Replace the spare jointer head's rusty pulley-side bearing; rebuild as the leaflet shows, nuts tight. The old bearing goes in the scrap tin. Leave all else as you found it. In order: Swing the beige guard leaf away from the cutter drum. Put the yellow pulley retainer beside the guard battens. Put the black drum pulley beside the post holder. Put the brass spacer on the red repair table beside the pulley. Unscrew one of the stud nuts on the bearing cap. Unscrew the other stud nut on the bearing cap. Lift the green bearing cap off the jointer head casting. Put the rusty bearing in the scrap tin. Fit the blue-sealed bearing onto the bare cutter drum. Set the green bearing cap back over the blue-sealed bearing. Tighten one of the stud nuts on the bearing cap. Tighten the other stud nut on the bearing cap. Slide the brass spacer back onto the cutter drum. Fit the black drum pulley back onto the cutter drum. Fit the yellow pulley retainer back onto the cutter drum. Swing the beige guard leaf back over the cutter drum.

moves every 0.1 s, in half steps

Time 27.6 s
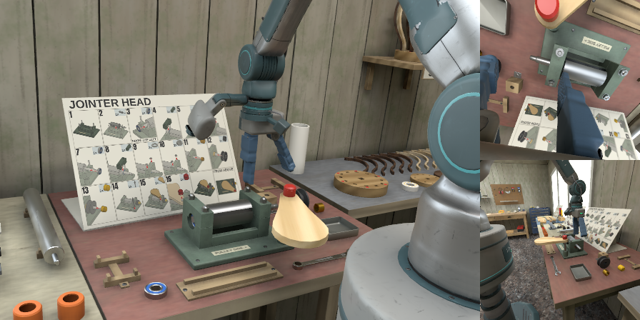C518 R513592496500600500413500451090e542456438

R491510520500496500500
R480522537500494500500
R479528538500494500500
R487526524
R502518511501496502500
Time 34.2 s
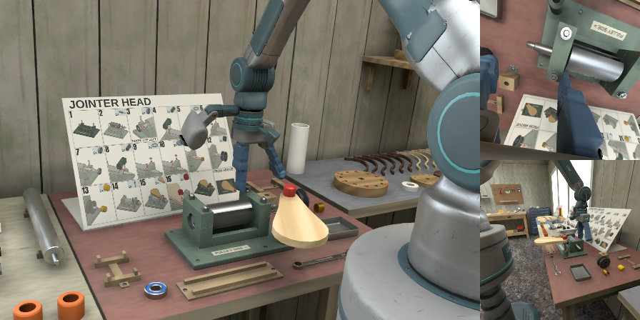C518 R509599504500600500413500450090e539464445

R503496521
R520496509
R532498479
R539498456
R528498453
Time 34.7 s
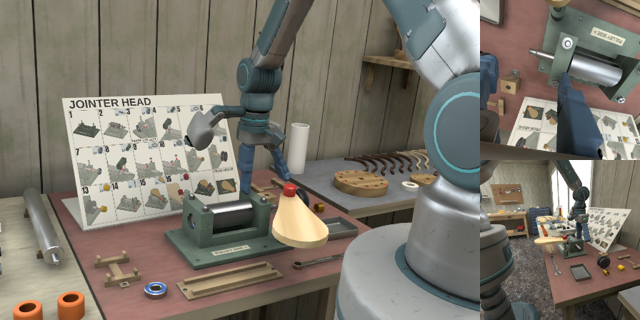C518 R513599500499600500413499450090e541462444

R502496476
R477498516
R468500547
R489500544
R516496519
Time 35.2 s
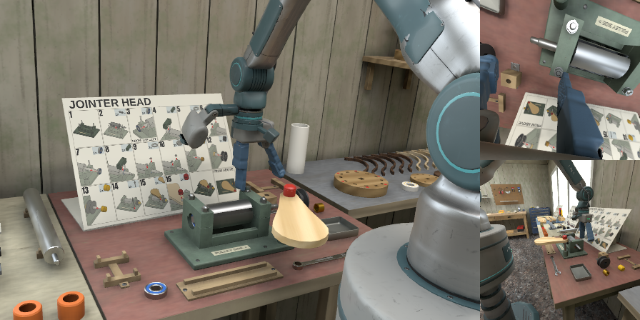C518 R510599506500600500413500451090e539465446

R532494476
R543494451
R528496453
R502496476
R475498517
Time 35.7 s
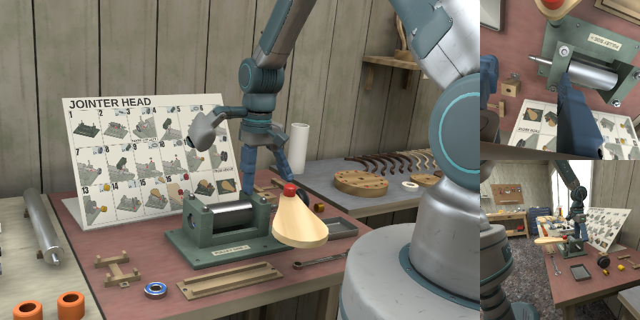C518 R513598499499600500413500450090e541460443

R468500547
R488500542
R515496517
R533494478
R542494454
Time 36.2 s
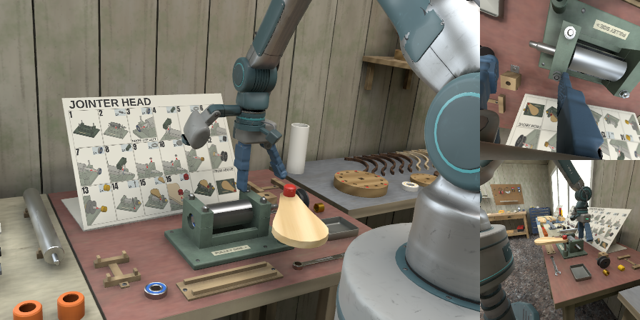C518 R511599502499600500413499450090e540464445

R528496453
R502496476
R475498517
R468500547
R489498544
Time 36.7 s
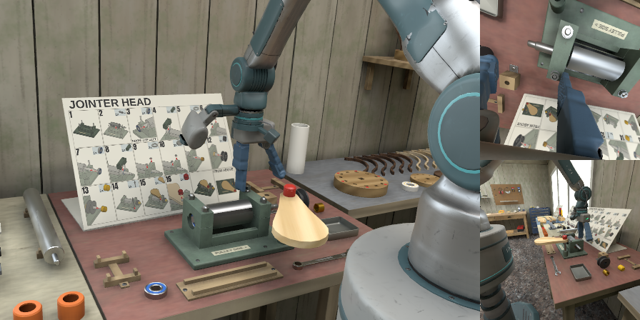C518 R509599505500600500413500450090e539464445

R517496518
R533496478
R543496451
R530496452
R500496477
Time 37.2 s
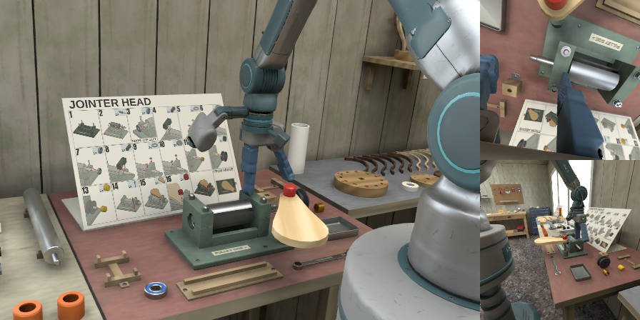C518 R514598498499600500413500450090e541460443

R473500516
R465502547
R489500544
R517496520
R526494489
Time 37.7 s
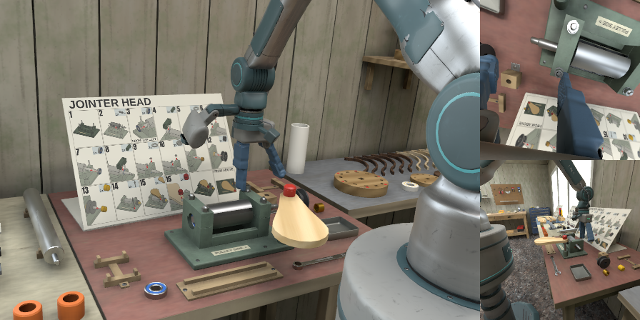C518 R510599506500600500413500451090e539465446

R530496475
R526496477
R519494489
R517494497
R514492496
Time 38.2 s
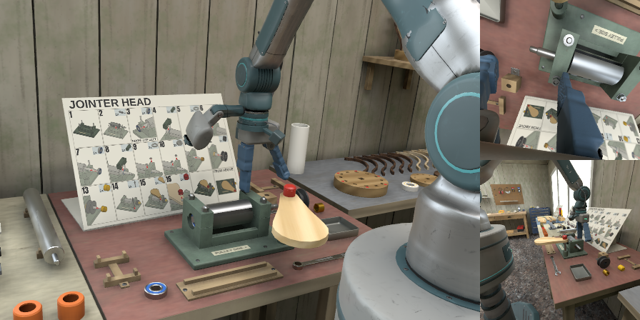C518 R512599502499600500413499450090e541462444

R506492490
R495494484
R493496488
R494498494
hold
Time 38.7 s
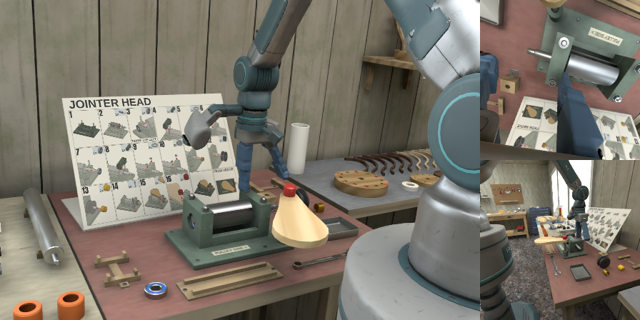C518 R511598500500600500413500450090e540461443

hold
hold
hold
R514498473500496500500
R529500448500492500500
R534500445
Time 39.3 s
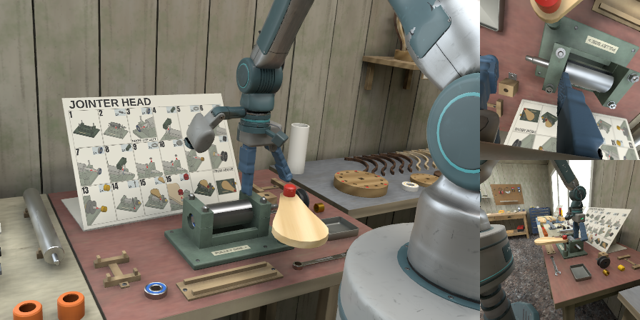C518 R514598495500600500415500448090e541459441

R535502458500498500500
R533504481500496500500
R528500497500494500500
R528500500499486498500
R532500499499476498500
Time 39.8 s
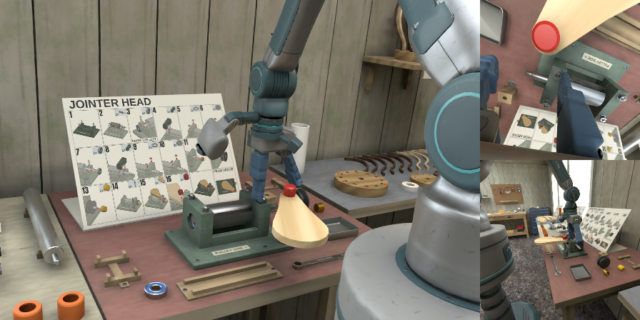C518 R519599489499600501418499443090e544455439

R535500496499468498500
R535500496500466496500
R527498495501474495500
R517498497501486495500
R500498500500510496500
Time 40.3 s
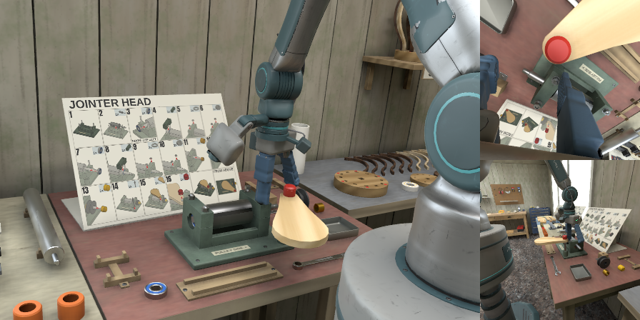C518 R521599487498600500434498425090e545455439

R487498505500532496500
R480498517502544496500
R479498524501546497500
R498500520502528499500
R518498510503510501500
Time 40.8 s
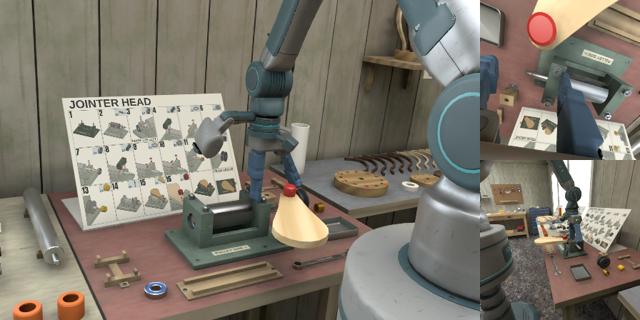C518 R518599491500600499413500450090e543457440

R533496478
R544496453
R531498451
R505498474
R476498519
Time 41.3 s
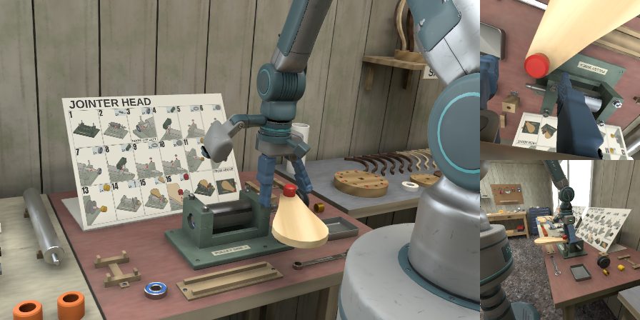C518 R522599483499600501413499451090e544453437

R466500548
R486498543
R515496517
R533496478
R542496454
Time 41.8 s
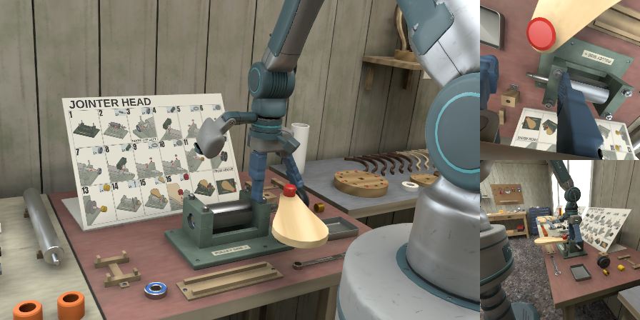C518 R519599489499600501413499451090e543456439

R530496452
R503496475498500497500
R475496517
R468498547
R489498544
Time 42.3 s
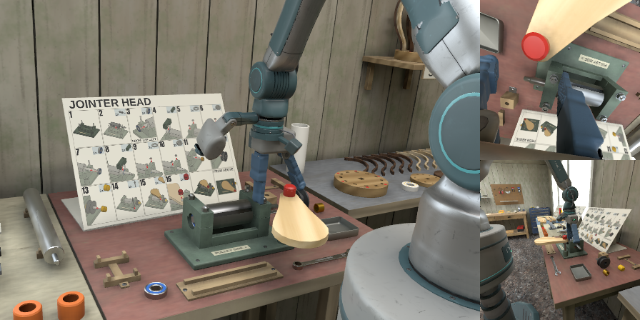C518 R518599489500600500413500451090e543456439

R516498519
R533496478
R542496454
R530498452
R503498475
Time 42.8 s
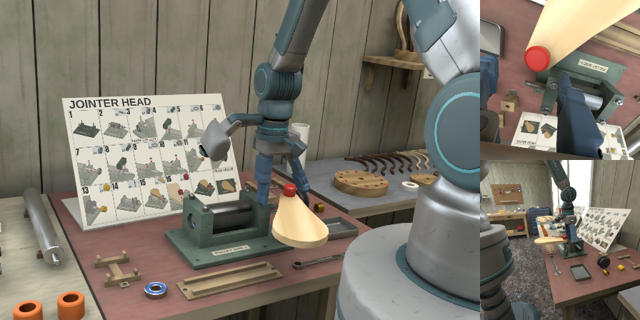C518 R522599484499600500413499450090e544454437

R480498517
R468498547
R488498542
R515496517
R533496478
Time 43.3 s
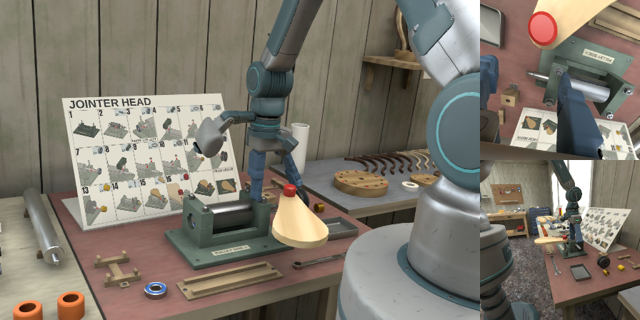C518 R518599491500600499413499451090e543457440

R543496451
R531496451
R505496476
R476498519
R467500546
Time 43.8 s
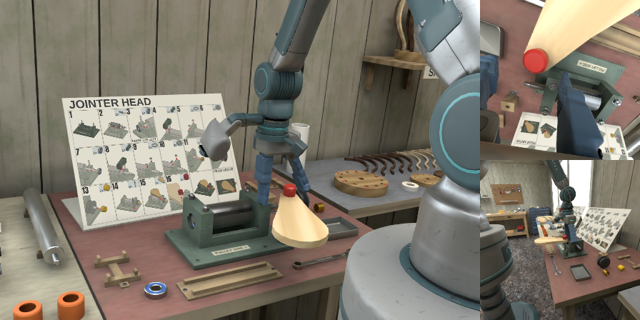C518 R520599485499600500413499451090e543454438

R488498542
R515496517
R533496478
R546496452
R530496452
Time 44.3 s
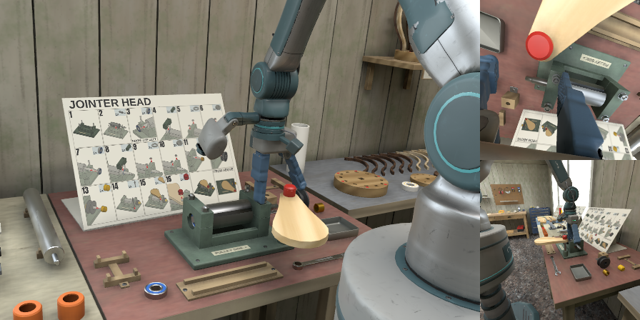C518 R520599486499600500413499450090e544454438

R506496471
R494498490
hold
R498498497
hold
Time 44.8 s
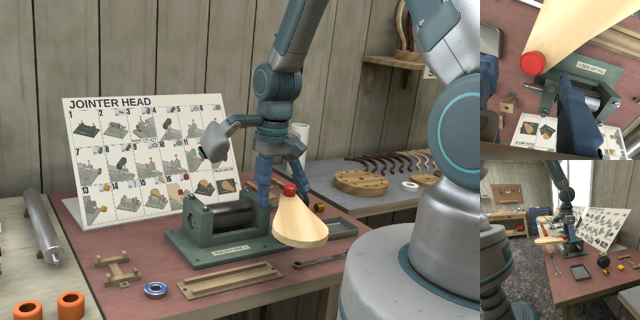C518 R521599483500600500413500451090e544453437

hold
hold
R492498514
R483498531
R481498535
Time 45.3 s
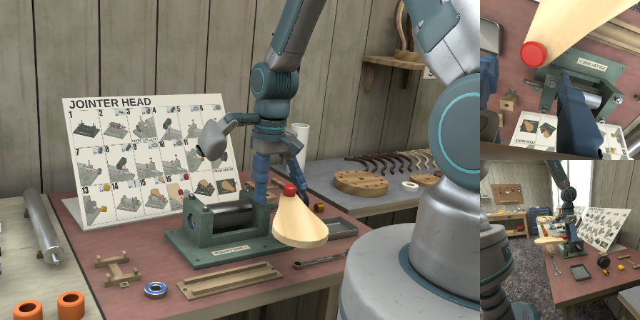C518 R519599486500600500413500451090e543455438

R485496530
R502496520
R520498509
R533498478
R541498455
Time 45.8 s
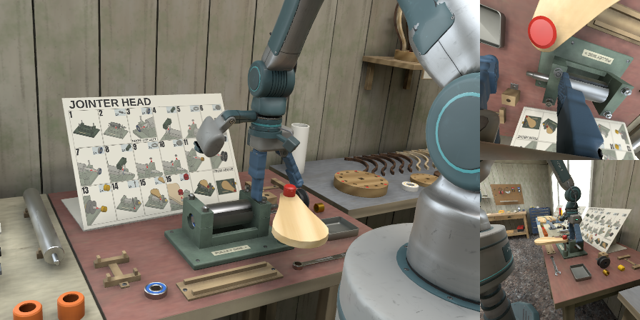C518 R519599489499600500413499451090e544456439

R530498452
R503498475
R475498517
R468500547
R489500544
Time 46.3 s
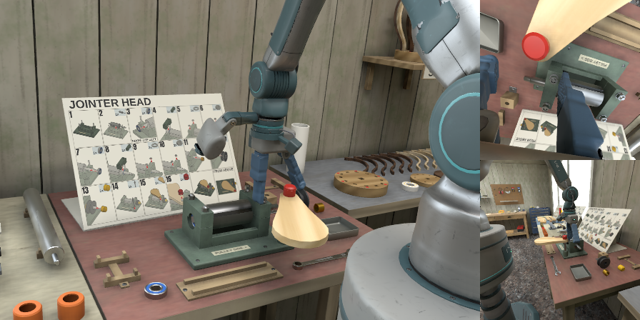C518 R518599489500600500413500451090e542456439

R516498519
R533494478
R542496454
R528496453
R502496476
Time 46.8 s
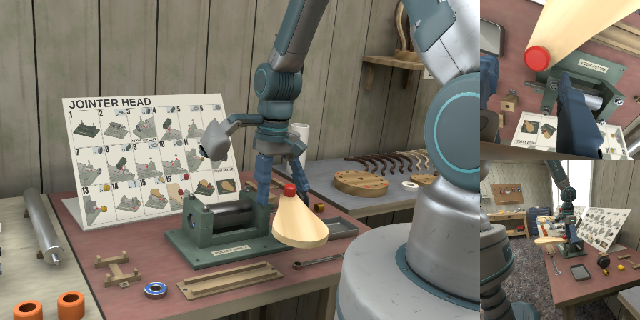C518 R522599484499600500413499450090e545453437

R478496518
R468500547
R488500542
R515498517
R533494478
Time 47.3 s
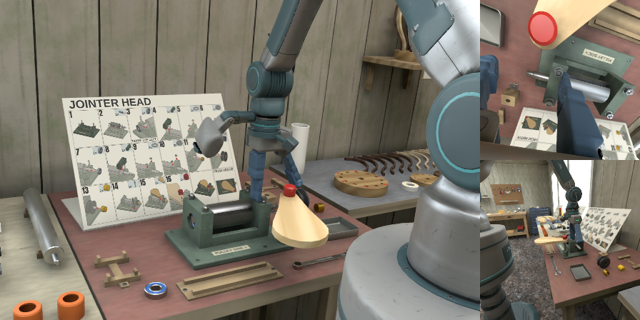C518 R518599491500600499413499451090e543457440

R543494451
R530496449
R503496475
R476498519
R468502547
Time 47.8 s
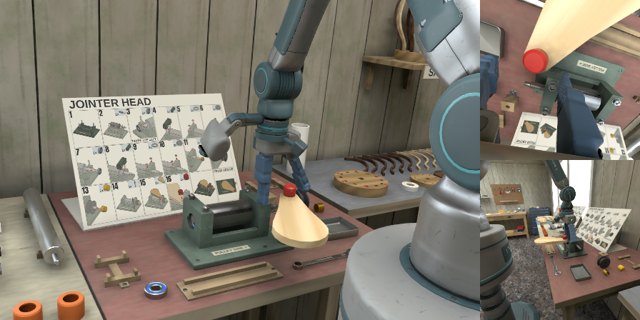C518 R520598485500600500413500451090e543454438

R488502542
R514498520
R527494491
R532494479
R529494478
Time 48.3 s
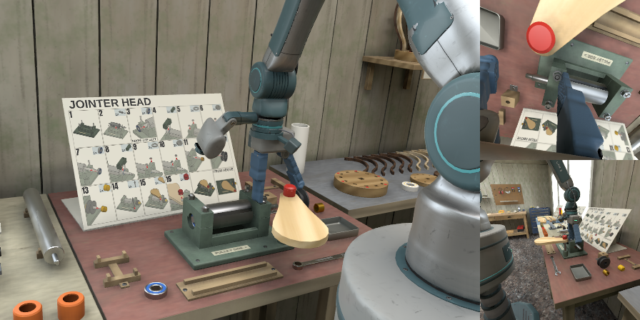C518 R519599489499600500413499451090e544456439

R524492486
R520492495
R514490501
R506490494
R497490488
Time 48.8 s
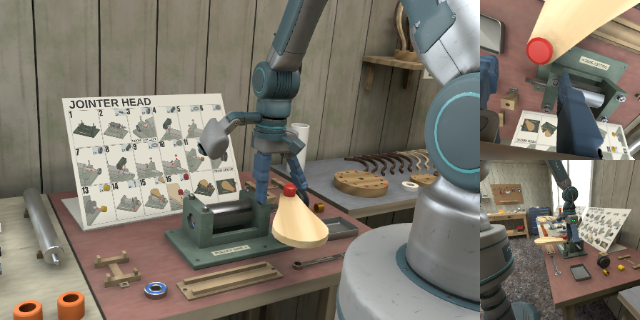C518 R520599487499600499413499450090e544454438

R493494488
hold
hold
hold
hold
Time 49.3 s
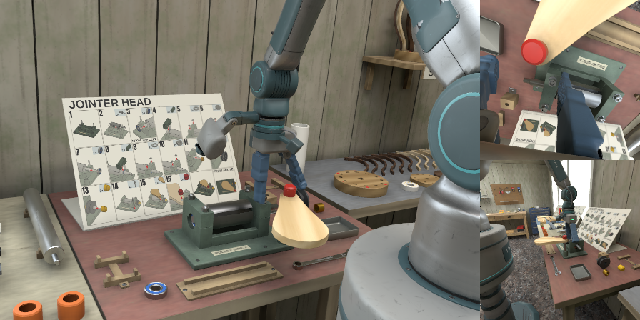C518 R519598485500600500413500451090e543454437

hold
R499500505
R497504514
R508504516
R520500514
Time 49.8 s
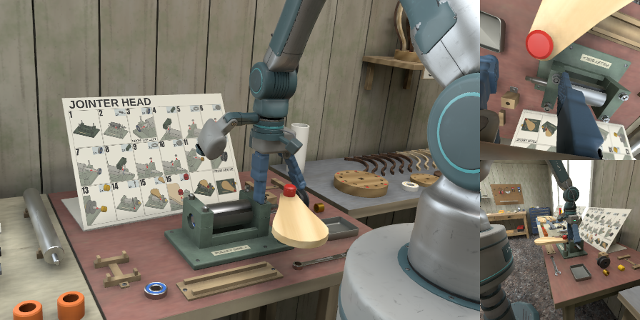C518 R520599488500600499413499450090e543456439

R519496508
hold
hold
hold
R515494505
hold
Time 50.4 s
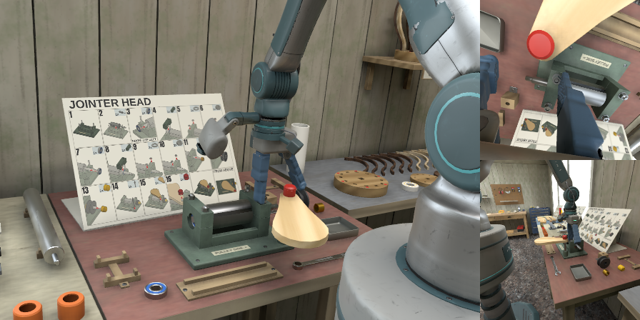C518 R520599488499600499413499450090e544456439

hold
hold
R516492507
hold
hold
hold
hold
R516490507
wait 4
R504488500
R493488492
R493492492
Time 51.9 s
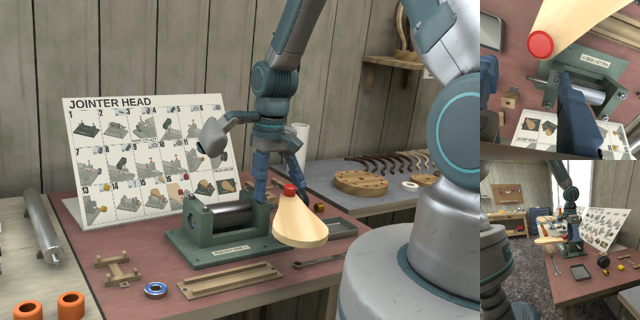C518 R519598488499600499413499451090e544455439

R494496494
hold
R499498498
hold
hold
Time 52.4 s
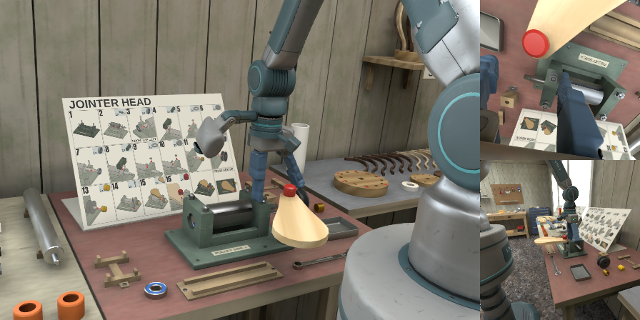C518 R518598487500600500413500451090e543455438

R494500510
R492502521
R505502520
R520500509
R533498478
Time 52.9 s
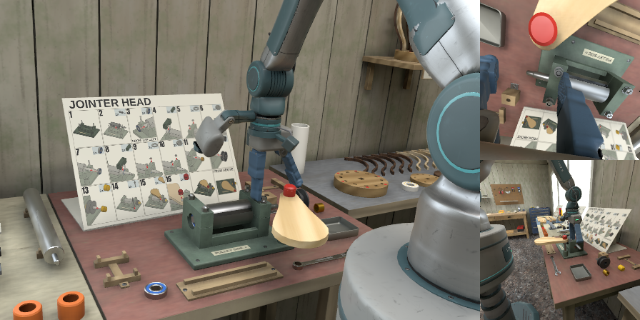C518 R518599491500600500413499451090e543457440

R543498451
R529498450
R503498475
R474500518
R466500548
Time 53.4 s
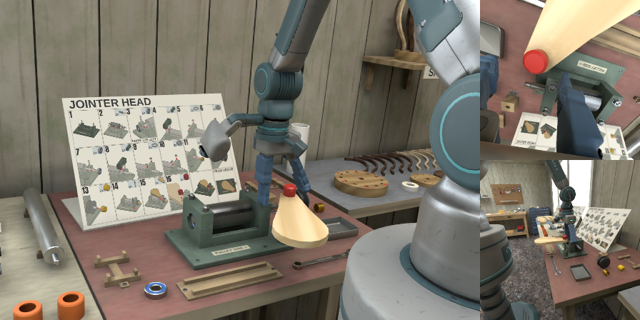C518 R520599485499600500413500451090e543454438

R488500542
R516498519
R526496489
R531494474
R528494476
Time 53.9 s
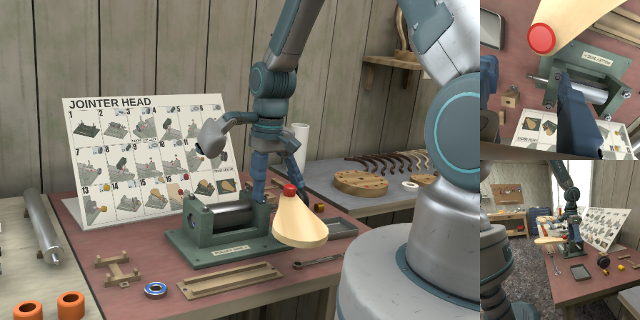C518 R519599489499600500413499451090e544455439

R522494489
R517494497
R516492495
R506492490
R496494486
